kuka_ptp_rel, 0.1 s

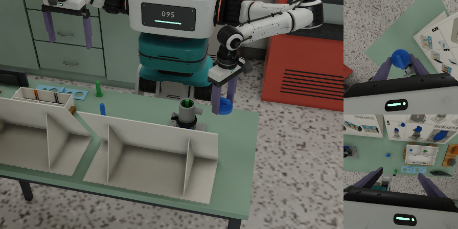R joints 134 62 -97 109 -59 113 -124, 350 -300 305, 0 -1 -100, -7 -100 1, 128. L joints 126 54 -115 113 110 -87 112, 408 249 168, 0 0 -100, 85 -53 0, 66. Torso joints 323. Base. Camera 1534 313 1085, -74 -16 -65, -22 98 1

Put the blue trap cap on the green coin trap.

L: PTP_REL {A1 0.34, A2 -3.60, A3 0.88, A4 0.13, A5 1.81, A6 0.98, A7 6.92}
L: GRIP(62.3)
